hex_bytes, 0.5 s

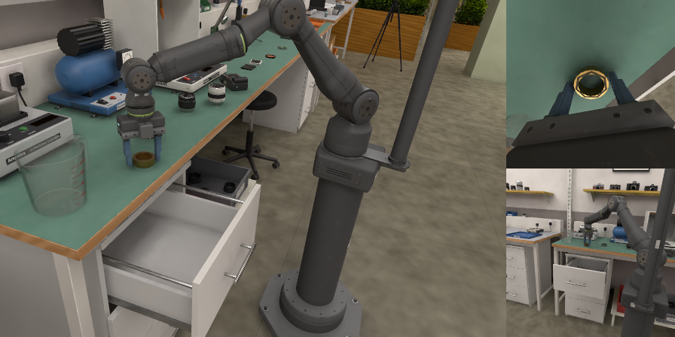R -247 507 892, 0 100 0, 85 0 52, 66. Camera 1424, 5 50 87, 100 -9 0

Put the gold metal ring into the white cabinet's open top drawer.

7FE80473F80080080091D
